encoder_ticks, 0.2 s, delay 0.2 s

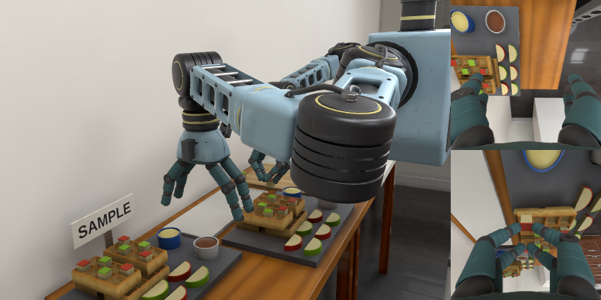R joints 89 32 -103 114 -92 57 77, 382 15 963, -2 36 -93, -100 -5 0, 14, tips 19 -14 131, 19 16 130, -19 8 128, -19 -8 129. L joints 109 110 -101 138 -89 100 -146, 288 385 1049, 0 0 -100, -100 -9 0, 112, tips 19 73 127, 19 -72 127, -19 -72 127, -19 73 128. Torso joints 757. Base. Camera -127 889 1331, 57 -78 -28, -81 -58 -4
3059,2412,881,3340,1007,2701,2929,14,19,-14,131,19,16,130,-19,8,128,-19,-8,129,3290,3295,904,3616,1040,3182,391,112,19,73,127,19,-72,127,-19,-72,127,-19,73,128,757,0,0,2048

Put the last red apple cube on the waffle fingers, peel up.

3043,2357,885,3301,1001,2695,2922,1,19,-10,129,19,9,128,-19,9,128,-19,-8,129,3290,3295,904,3617,1041,3182,391,112,19,72,128,19,-72,128,-19,-72,128,-19,73,127,757,0,0,2048
